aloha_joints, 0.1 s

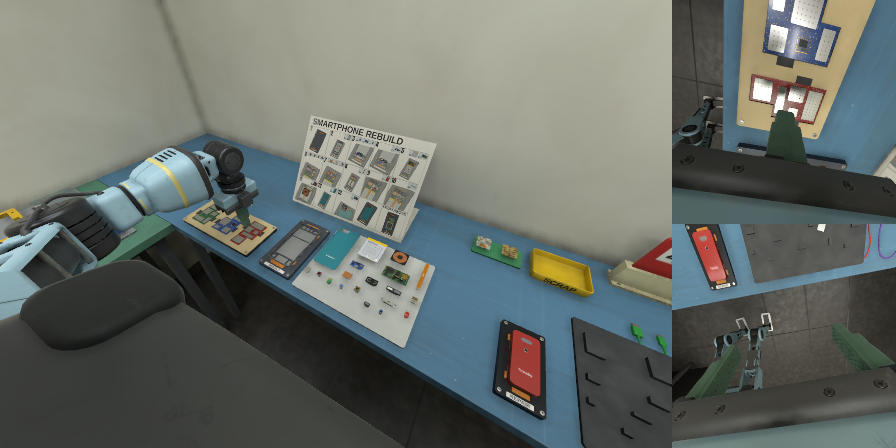R joints 21 117 14 124 120 -86 36, 335 -383 1142, 0 0 -100, 0 -100 0, 110. L joints 70 63 -49 75 73 -90 92, 497 536 887, 0 0 -100, 100 -6 0, 0. Torso joints 459. Base. Head 29 43. Camera 154 41 1381, 64 35 -68, 48 -88 0
[1.230, 1.105, -0.855, 1.316, 1.273, -1.576, 1.610, 0.00, 0.368, 2.044, 0.239, 2.171, 2.098, -1.503, 0.635, 1.00, 0.459, 0.000, 0.000, 0.000, 0.499, 0.751]

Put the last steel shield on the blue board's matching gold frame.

[1.230, 1.104, -0.856, 1.316, 1.272, -1.576, 1.612, 0.00, 0.367, 2.043, 0.238, 2.170, 2.097, -1.503, 0.633, 1.00, 0.459, -0.001, -0.011, -0.016, 0.499, 0.751]
